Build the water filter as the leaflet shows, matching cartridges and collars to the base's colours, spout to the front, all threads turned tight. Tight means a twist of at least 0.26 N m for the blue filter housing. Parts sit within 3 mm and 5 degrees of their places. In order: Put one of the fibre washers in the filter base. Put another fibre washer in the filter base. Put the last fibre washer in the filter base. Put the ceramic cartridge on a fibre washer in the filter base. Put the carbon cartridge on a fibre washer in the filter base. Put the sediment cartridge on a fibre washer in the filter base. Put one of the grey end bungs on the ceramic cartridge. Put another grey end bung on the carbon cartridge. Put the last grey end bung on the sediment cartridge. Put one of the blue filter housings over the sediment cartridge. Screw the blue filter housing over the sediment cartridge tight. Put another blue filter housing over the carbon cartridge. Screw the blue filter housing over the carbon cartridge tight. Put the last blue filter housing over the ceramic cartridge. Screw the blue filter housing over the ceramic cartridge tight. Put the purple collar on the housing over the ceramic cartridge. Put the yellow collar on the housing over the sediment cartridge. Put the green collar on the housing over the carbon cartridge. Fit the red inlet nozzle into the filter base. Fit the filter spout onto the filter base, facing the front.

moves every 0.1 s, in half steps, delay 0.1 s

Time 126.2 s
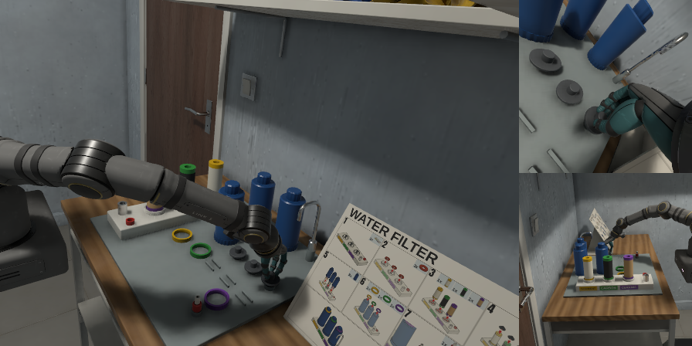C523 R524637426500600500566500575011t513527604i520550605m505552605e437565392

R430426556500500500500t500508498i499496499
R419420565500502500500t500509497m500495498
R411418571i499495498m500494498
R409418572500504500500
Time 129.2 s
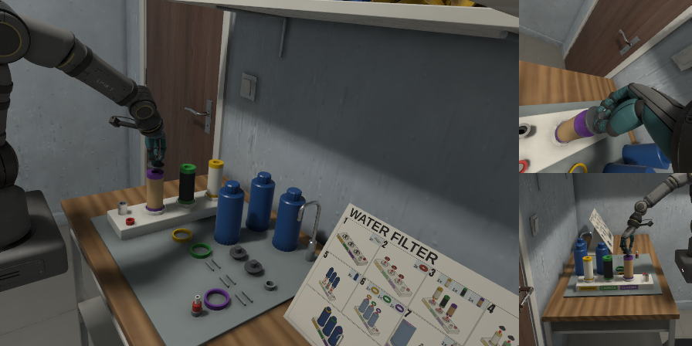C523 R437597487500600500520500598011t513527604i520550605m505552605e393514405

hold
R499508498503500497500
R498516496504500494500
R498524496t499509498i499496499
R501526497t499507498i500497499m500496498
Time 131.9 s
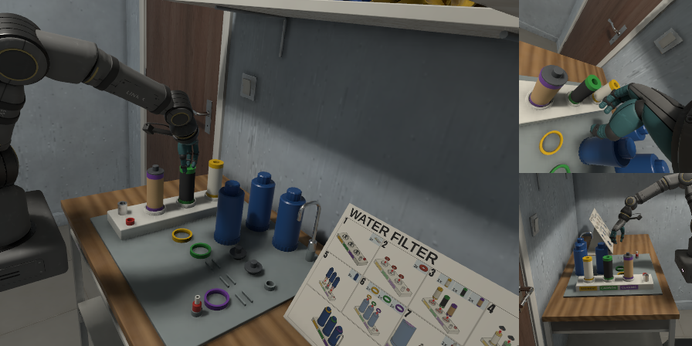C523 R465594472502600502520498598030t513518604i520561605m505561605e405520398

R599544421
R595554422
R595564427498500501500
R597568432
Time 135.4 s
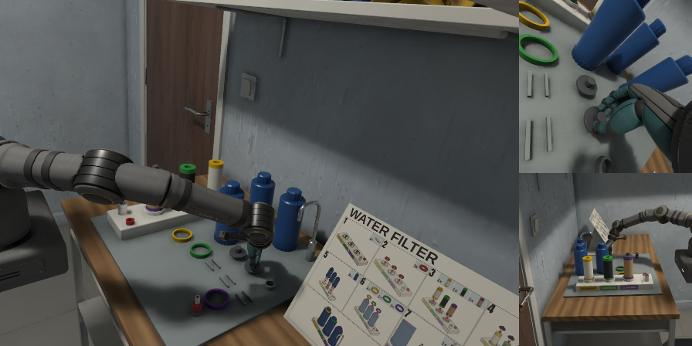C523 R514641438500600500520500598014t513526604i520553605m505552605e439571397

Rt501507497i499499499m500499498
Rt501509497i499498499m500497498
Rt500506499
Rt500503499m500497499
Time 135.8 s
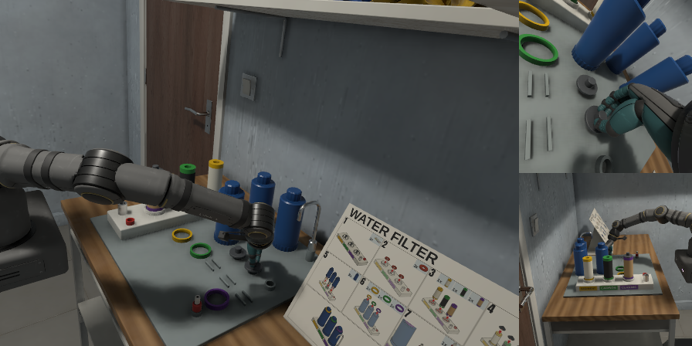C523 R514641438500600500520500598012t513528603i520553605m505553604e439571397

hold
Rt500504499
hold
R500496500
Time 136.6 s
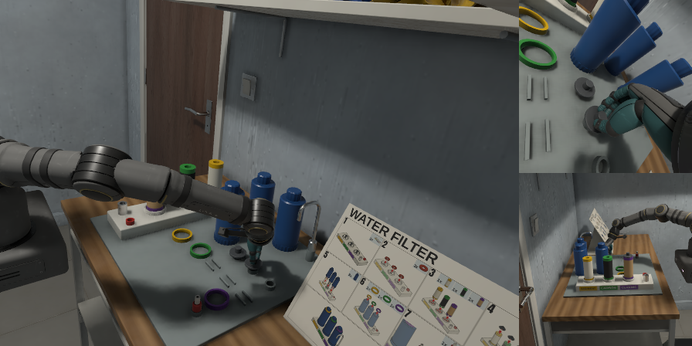C523 R514637438500600500520500598012t513527604i519552604m505553604e439569396

R438414533
R418414542t500506499
R403420548t500507498i500497499m500497499
R397426555t500508498m500496499e440402482
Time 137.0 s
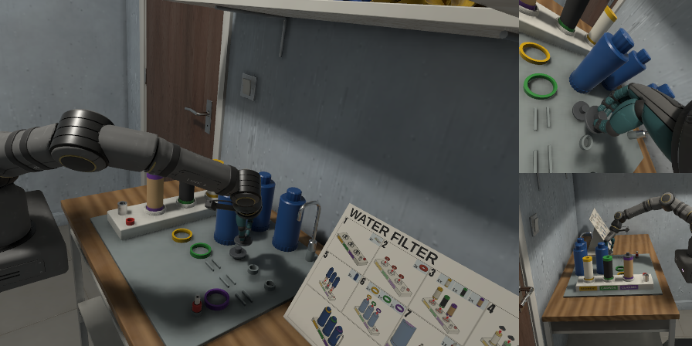C523 R504623444501600500520500598012t513528604i519552604m505553604e433553391

R397430559i500496499
R400430567m500495499
R406432575
R414432585
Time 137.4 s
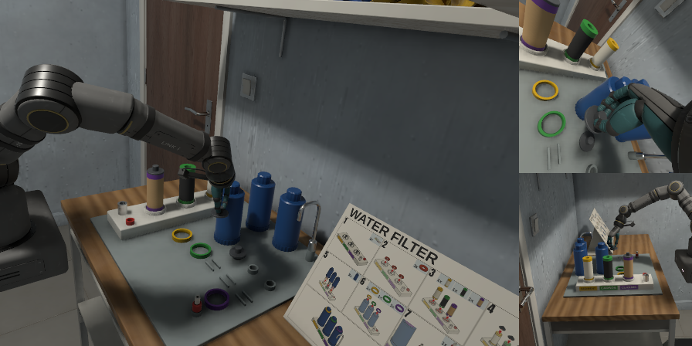C523 R486610455501600500520500598011t513528604i520552604m506552605e423536390

R425436595
R433438603t501509497i499496499m499495498
R441442610
R444448613t500505499i499498500m500496499
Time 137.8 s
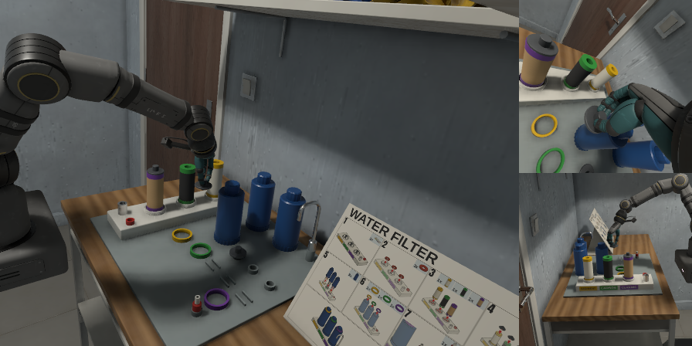C523 R473599471500600500520500598011t513528604i520552604m505552605e415526397

R444460618
R444472618
R445490611t500506498i500497499
R452506597
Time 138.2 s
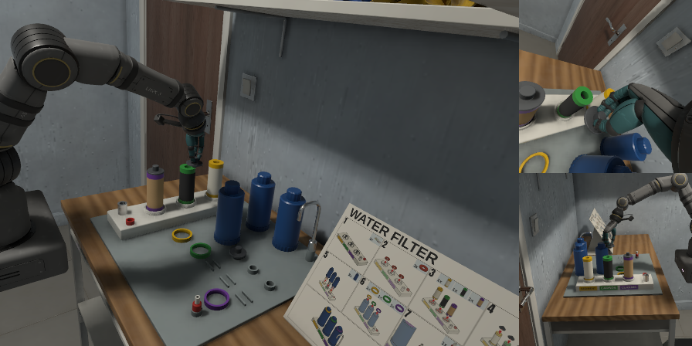C523 R463593491500600500520500598012t513527604i520552605m506552605e412523407

R466522569
R480532544
R491526519
hold
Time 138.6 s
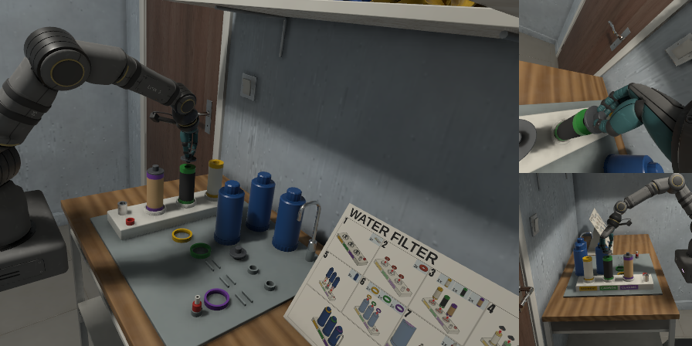C523 R458596503500600500520500598012t513527604i520551605m506552605e413524415

hold
R500500500
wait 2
R501500497504500498500
R502504495507500495500
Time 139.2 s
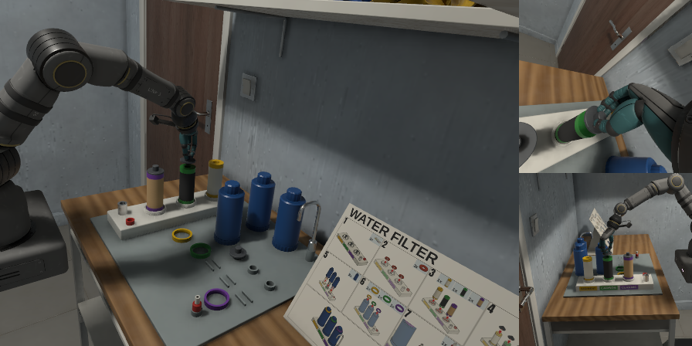C523 R457598504500600500520500598012t513527604i520551605m506552605e413525416

R501510493508500494500
R499518494507500495500
R498522496
R500520500t501505499i500498500m499497499
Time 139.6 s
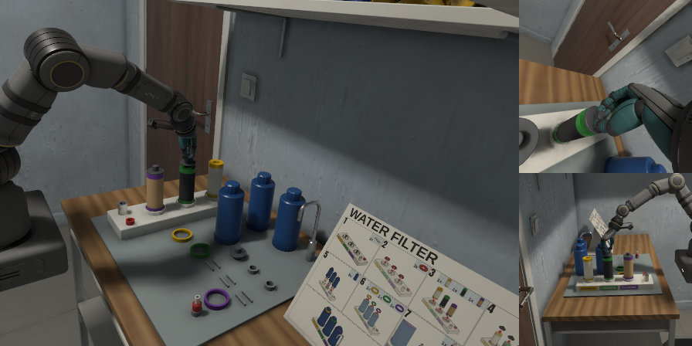C523 R457600503503600504520495598012t513527604i520551605m506552605e413524414

R502514499t500502500i500499500m500499500
Rt500499500i500501500m500501500
R502502499t500499500
Rt500498500i500502500m500502500
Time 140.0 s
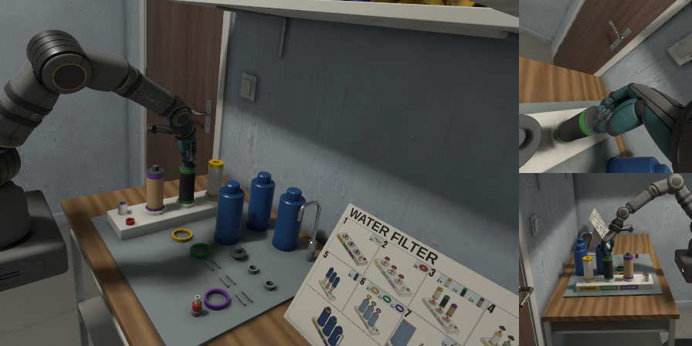C523 R457602503503600505520495598014t513526604i520552605m506553606e414525414

Rt500498500i500503500m500503500
Rt500494500i500506500m500507500
hold
Rm500504500
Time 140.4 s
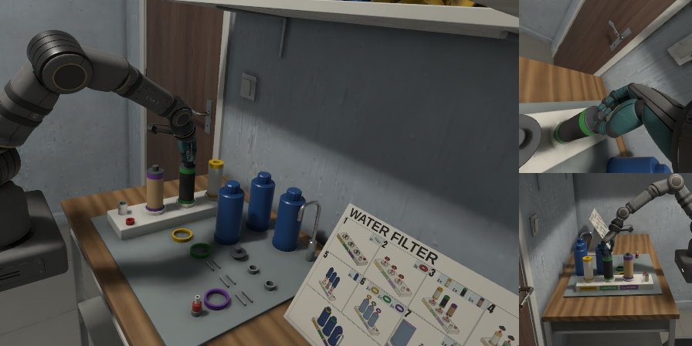C523 R457602503503600505520495598022t513522604i520556605m506558606e415525414

Ri500502500
Rt500499500
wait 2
R500480500
R504460494t500498500i500502500m500501499
R519446474
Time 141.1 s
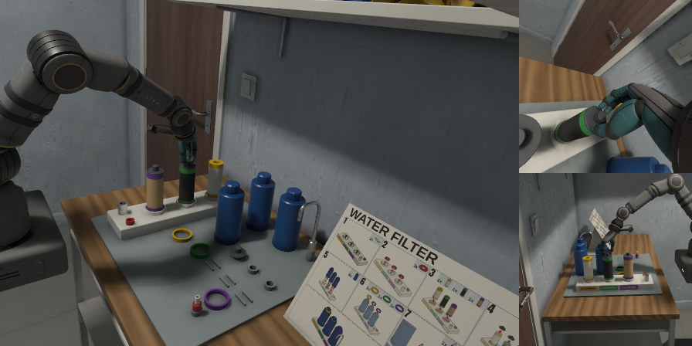C523 R457602503503600505520495598027t512519604i520559605m506560606e414525414

R538450447499500503500m500501500
R559470418497500503500
R570490400
R575506392
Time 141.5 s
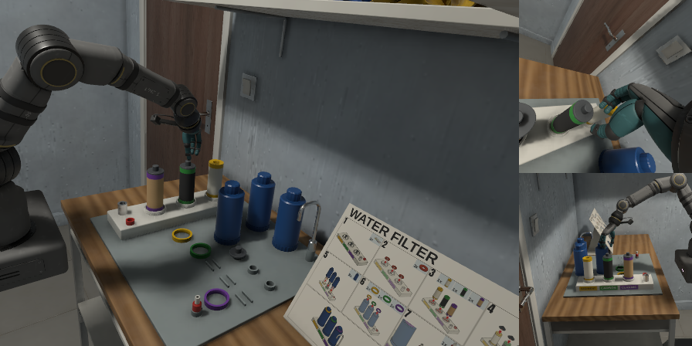C523 R462593496503600504520495598031t512518604i520561605m506561605e413523409

R578514388498498501500
R578516388
R576518387496500502500e525530448
R576520389
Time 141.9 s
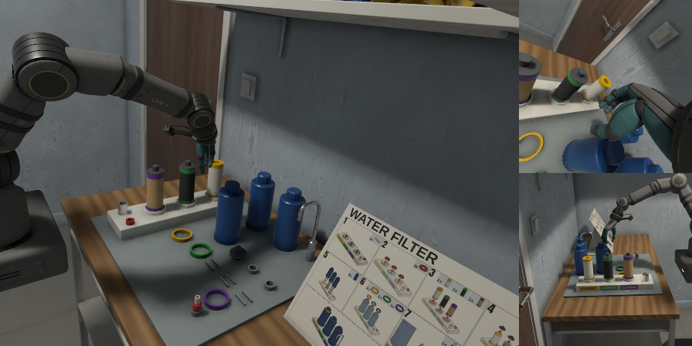C523 R475595477502600503519496598031t512518604i520561605m506561605e416527400

R576522389496500502500
R578530393
R578540397496500502500
R576558413
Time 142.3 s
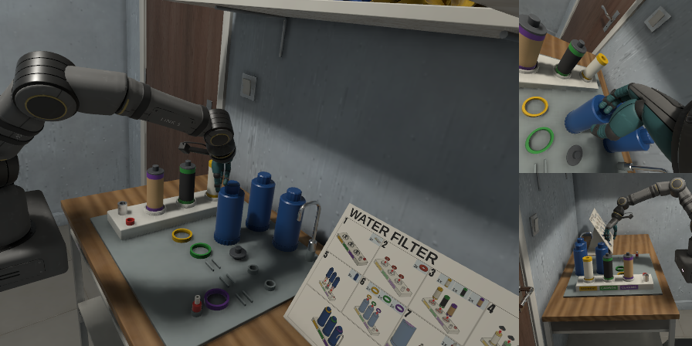C523 R488599457501600502519498598031t512518604i520561605m506561605e421533392

R571578433
R555598472
R536612508
R520610533
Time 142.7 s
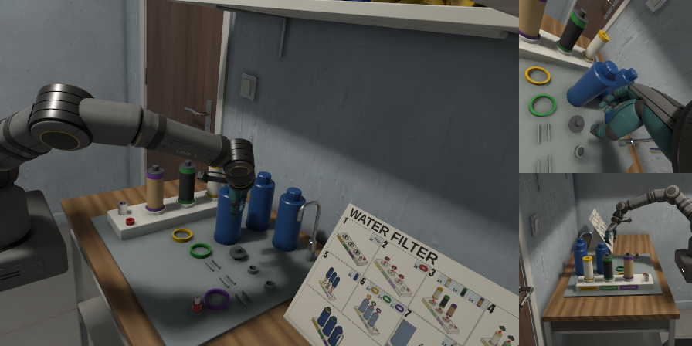C523 R501611445500600501519499598031t512518604i520561605m506561605e429544389

R513600540
R507580532498500501500
R504560524
R501536513
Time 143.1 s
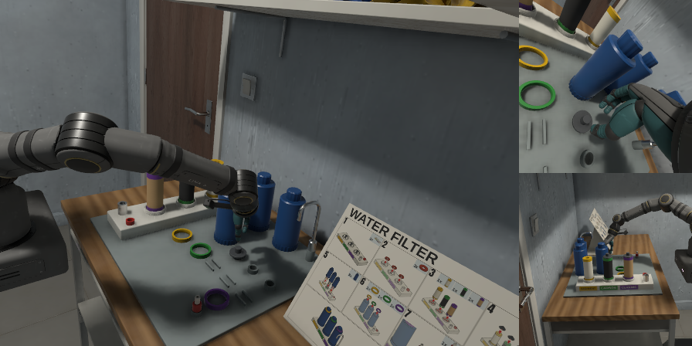C523 R504629450500600501519499598031t512518604i520561605m506561605e435555394

hold
hold
hold
R498514501
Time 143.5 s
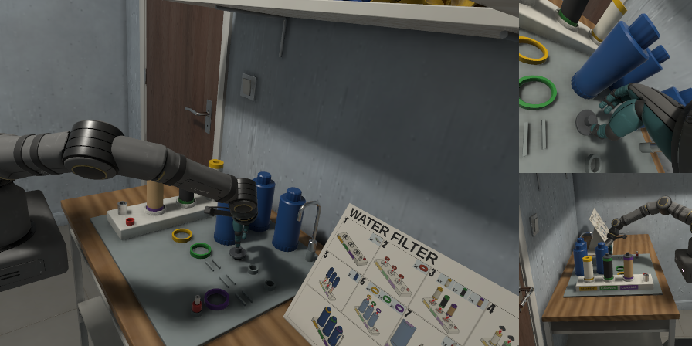C523 R504634452500600500519500598031t512518604i520561605m506561605e436558395

R499530503499502498500
R498540501
R498534501
R500522500
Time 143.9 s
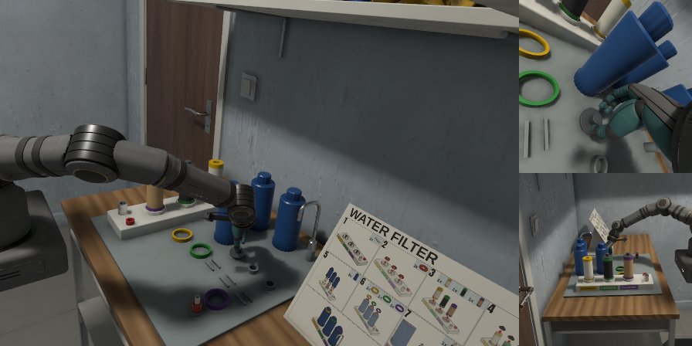C523 R504638452500600500520500598031t512518604i520561605m506561605e437559395

hold
hold
R500500500t500503500i500498500m500497500
Rt500508500i500493500m500491500
Rt500512500i500489500m500488500
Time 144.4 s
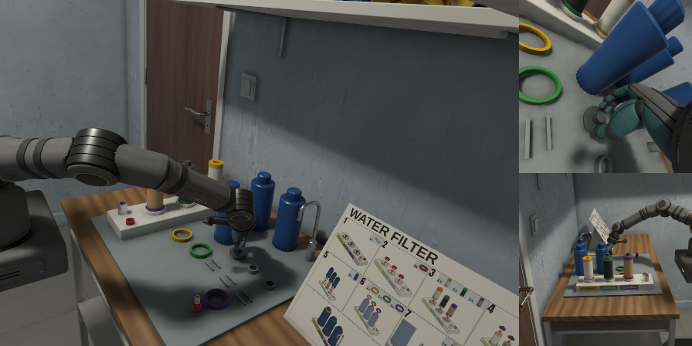C523 R504640452500600500520500598030t512518604i520561605m506561605e437561395

Ri500490500m500494500
Rt500504500i500496500m500495500
Rt500501499i499500500m500498499
R500500500t501505498i499499499m499496498
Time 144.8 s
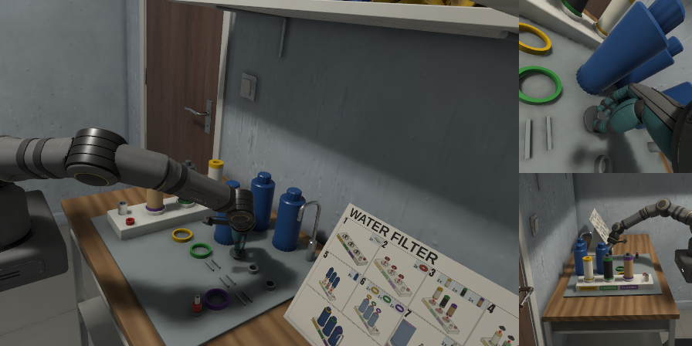C523 R504640452501600500520500598013t512526605i521551605m506552606e437561395

Rt501510497i499497499m499494497
Rt501511497i499496499
hold
Ri499495499m500494498
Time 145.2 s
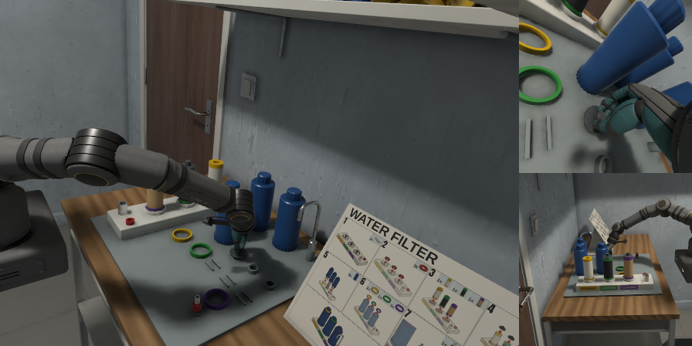C523 R504641452501600500520500598011t513527604i520552605m505551605e437561395

hold
hold
R500482500
R500464500
R498434501
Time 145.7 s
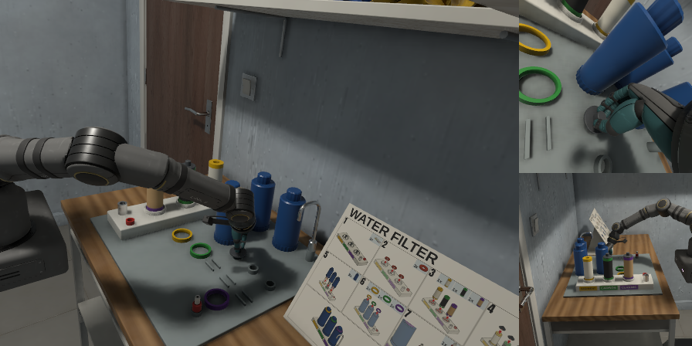C523 R504639452501600500520500598011t513527604i520551605m505551605e437561395

R497414503
R498390505
R496378511
R494370516
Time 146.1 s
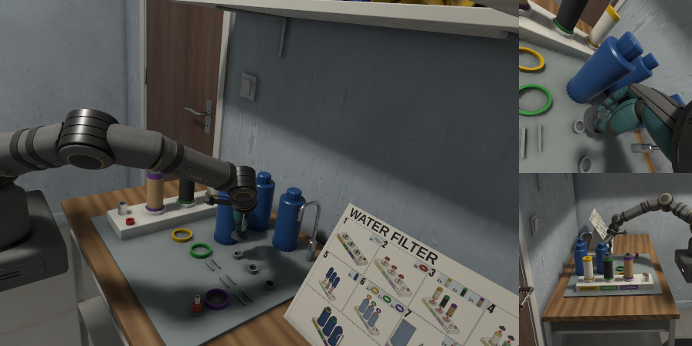C523 R503624452501600500520500598011t513527604i520551605m505551605e434553395

R492370521
R488372533t499510497
R484378544
R476394565
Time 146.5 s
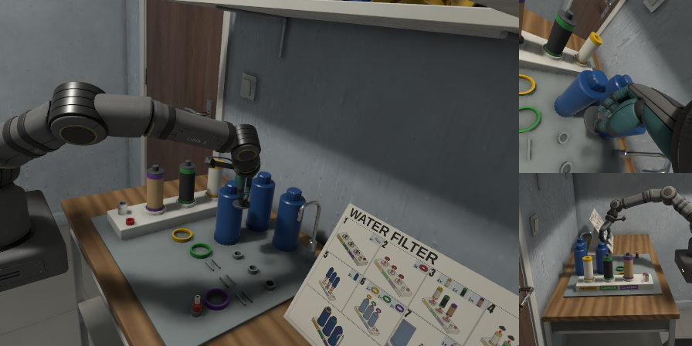C523 R502602457501600500520500598011t512527604i520551605m505551606e430543397

R469414585
R462446605
R458476616e497494549
R456496621
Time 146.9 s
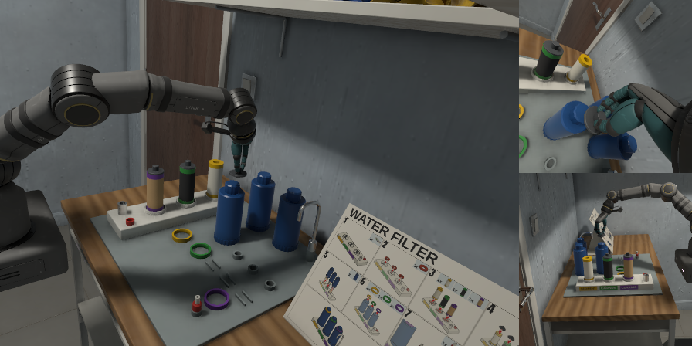C523 R496588471501600499520501598011t512527604i520551605m505551606e427537405

R453502624
R454502626
R453502624
R452508623
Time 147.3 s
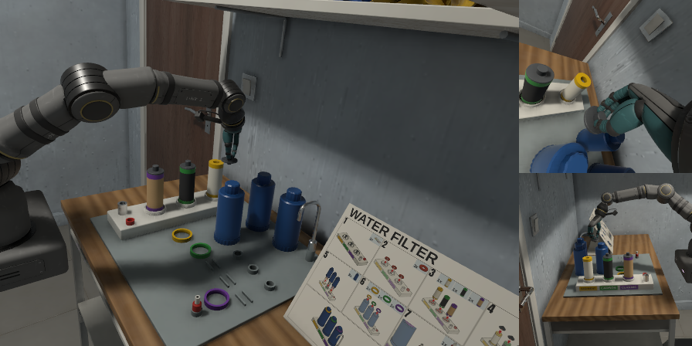C523 R489588493500600499520501598011t512527604i520551605m505551606e427538415

R453514618
R457526608
R462536590
R473542564
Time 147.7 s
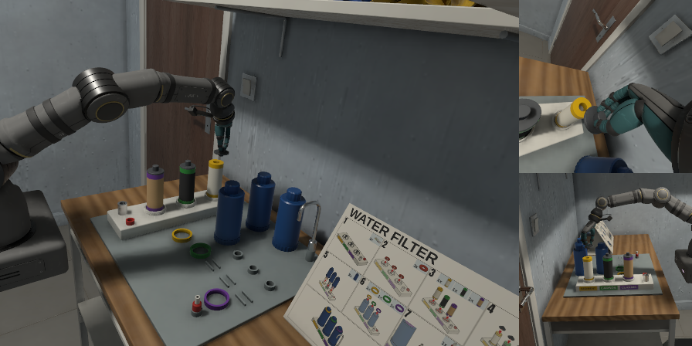C523 R481591513500600499520501598011t512527604i520551605m505551606e426541428

R483540538
R494528516
hold
hold
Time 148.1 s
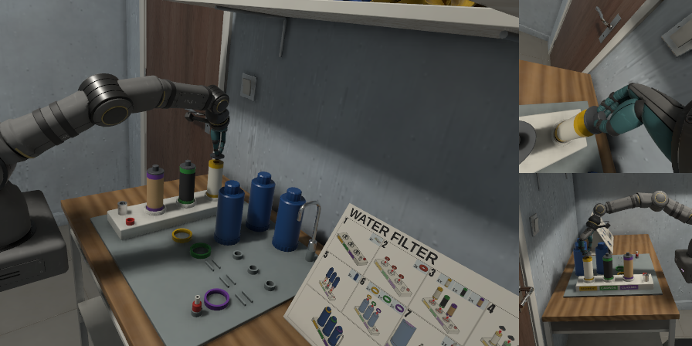C523 R478598520501600499520500598011t512527604i520551605m505551606e426545433

hold
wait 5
R500508496503500501500
R498516494505500502500
R498522496
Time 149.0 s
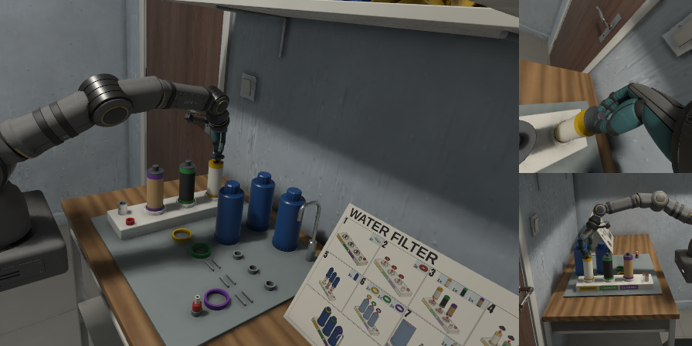C523 R478598520501600500520500598011t512527604i520551605m505551606e426545433

R499522498t500507498i500497499m500496498
Rt500502499i500499499m500499499
R502508499t500499500i500501500m500501500
Rt500499500i500502500m500501500
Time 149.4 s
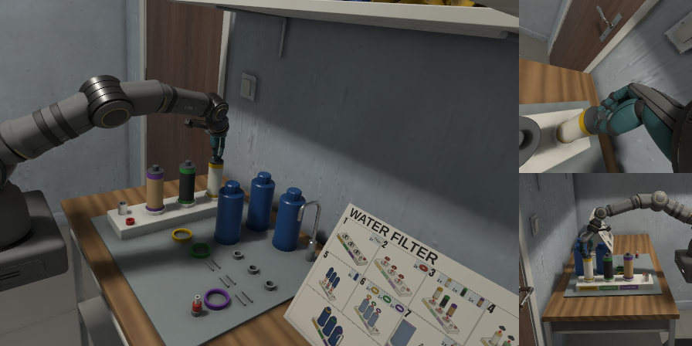C523 R478602519500600502520498598012t512527604i520551605m505551606e427545432

Rt500498500i500502500m500502500
Rt500498500i500503500m500502500
Rt500494500i500506500m500507500
Rt501495500i500506500
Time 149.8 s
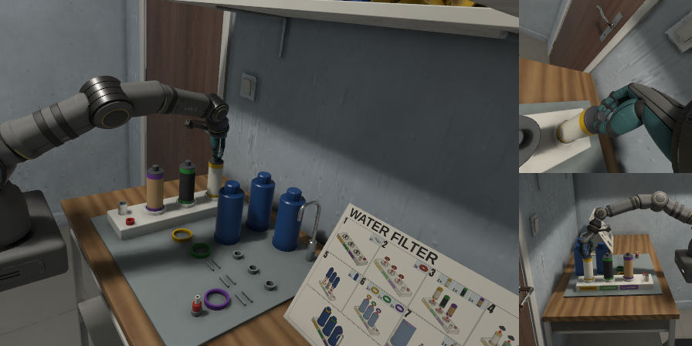C523 R478602519500600502520498598016t511524604i520553605m505553606e427546432

Rt501496500
hold
hold
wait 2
R499480498499500498500
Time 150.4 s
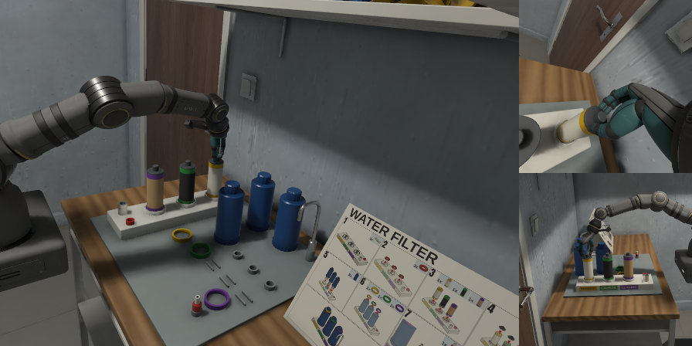C523 R478602519500600502520498598027t512520604i520559605m505560606e427546432

R504462494498500496500t500497500i500503500m500502499
R525444483498500490500t500491500i500508500m500508499
R551440467497500484500t500486500i500513500m500513500
R577446452494500476500
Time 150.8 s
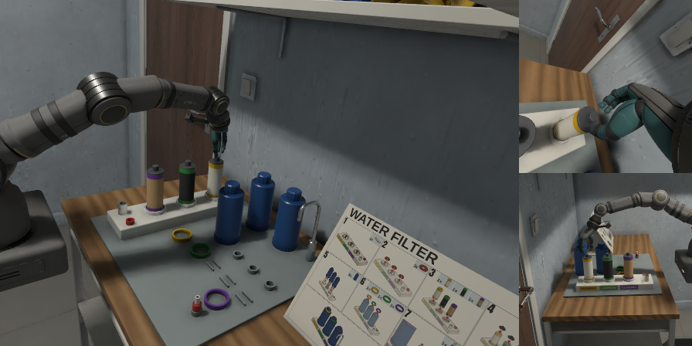C523 R480596518503600501520498598036t512515604i520564605m505564605e426544432

R593458438494500472500
R601474431493500468500
R604488427493500468500
R602500424493500468500
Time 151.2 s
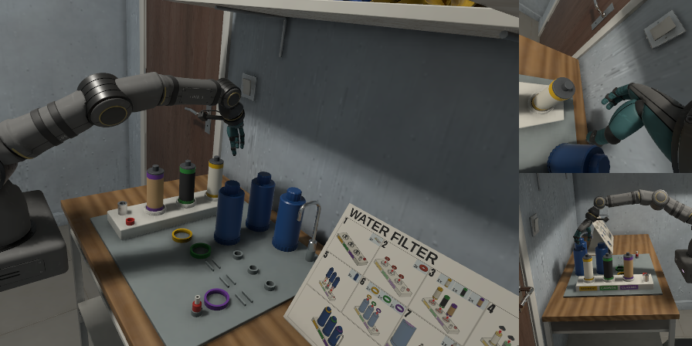C523 R496589508520598498519499598054t512506604i520573605m505573605e427544430

R601508422493500468500
R600514418493500468500
R598518419493500468500
R595522418493500468500
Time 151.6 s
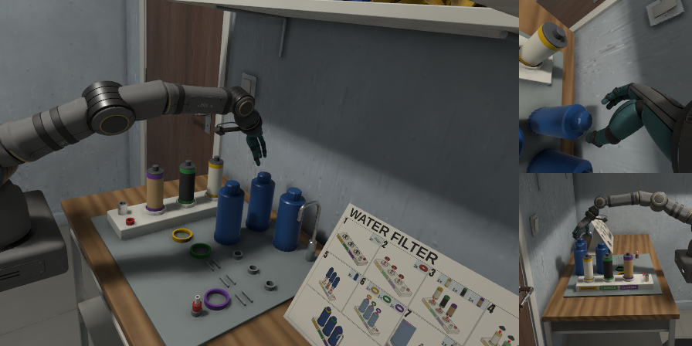C523 R514590494538592493519499598055t512505604i520573605m505573605e430547426

R594522419493500468500
R585522424494502470500
R574520434495502474500
R558520447496500480500
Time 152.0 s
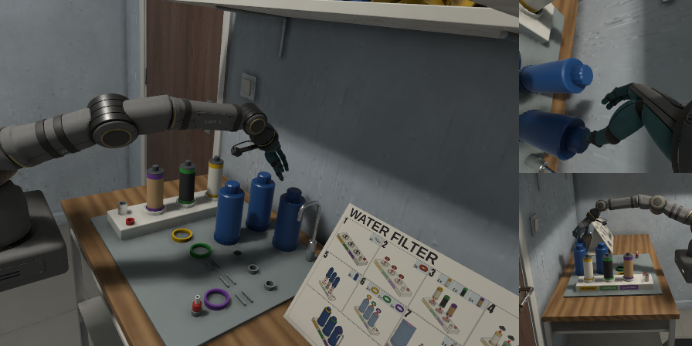C523 R530594480553584490519500598055t512505604i520573605m505573605e434552422

R543516462496500486500
R525510478499500492500
R511504491
hold
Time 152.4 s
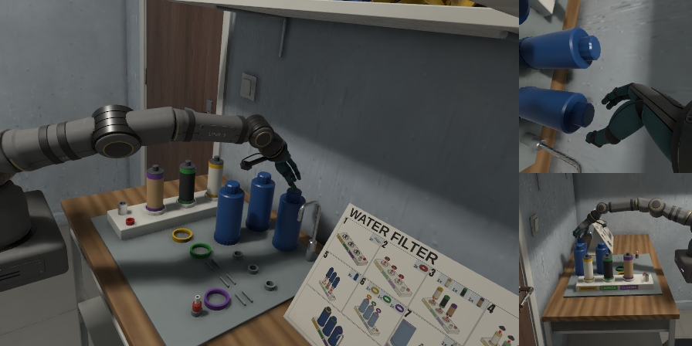C523 R538597474560579488519500598055t512505604i520573605m505573605e436557420

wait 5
R498500501
hold
hold
hold
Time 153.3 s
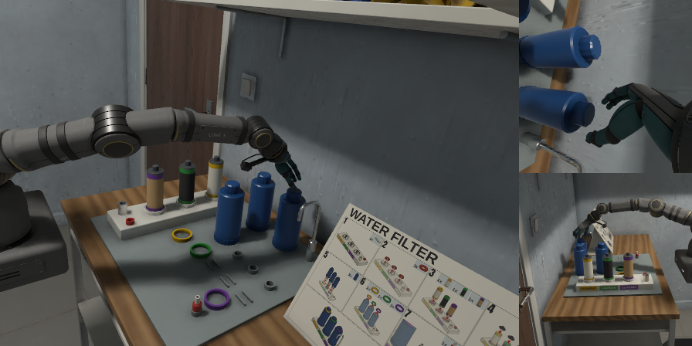C523 R537597474560579489519500598055t512505604i520573605m505573605e436556419

R501516502
R501534502497500499500
R501544502
R500538500
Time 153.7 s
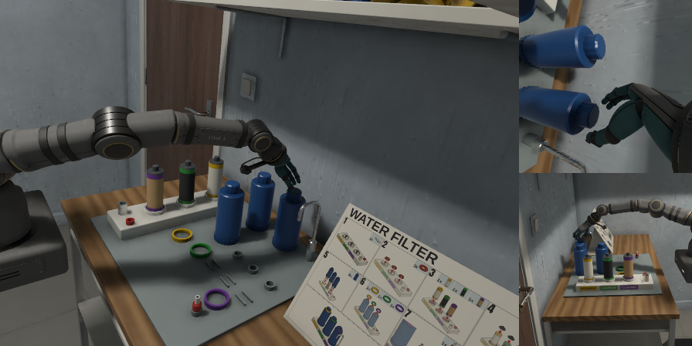C523 R538600474560579488519500598055t512505604i520573605m505573605e436557419

R497524499
hold
hold
Rt501504500i500497500m500497500
